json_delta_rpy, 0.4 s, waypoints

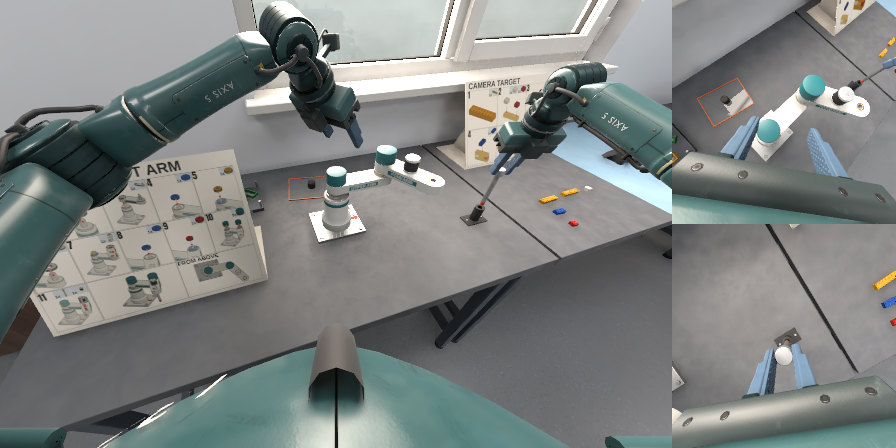R 624 -413 177, 27 -2 -96, -2 -100 1, 23. L 587 -13 279, 45 -35 -82, -61 -79 0, 67. Base. Head 0 45. Camera 111 0 496, 71 0 -71, 0 -100 0

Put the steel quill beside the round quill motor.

{"right": {"position": {"x": -17.2, "y": 41.5, "z": 75.6}, "rotation": {"roll": 0.1, "pitch": -0.1, "yaw": 4.5}, "grip": 0.12}, "left": {"position": {"x": -0.1, "y": 0.1, "z": 0.0}}, "base": {"forward": -0.1, "left": 0.1, "turn_left": 0.0}}
